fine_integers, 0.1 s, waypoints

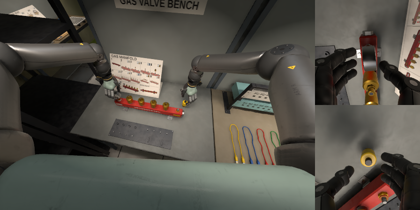R 609 -189 100, -2 1 -100, -81 -59 0, 50, tips 0 -35 145, 23 33 147, 0 33 147, -23 33 147. L 591 315 154, 1 0 -100, 95 -30 1, 41, tips 0 31 145, 23 -29 147, 0 -28 146, -23 -27 146. Base. Head 2 57. Camera 127 4 748, 54 2 -84, 4 -100 0
60891,-18911,9973,-27943,14237,312,4976,0,-3470,14491,2303,3318,14654,0,3276,14681,-2303,3309,14662,59147,31528,15429,25280,18550,107,4127,0,3118,14501,2303,-2907,14707,0,-2779,14619,-2303,-2698,14639,0,0,0,435,9954

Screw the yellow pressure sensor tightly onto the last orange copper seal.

60894,-18968,9989,-27941,14309,287,5012,0,-3505,14502,2303,3322,14661,0,3321,14708,-2303,3259,14677,59086,31389,17171,25183,18726,13,4121,0,3036,14497,2303,-2957,14700,0,-2849,14613,-2303,-2763,14627,-13,21,7,442,9901
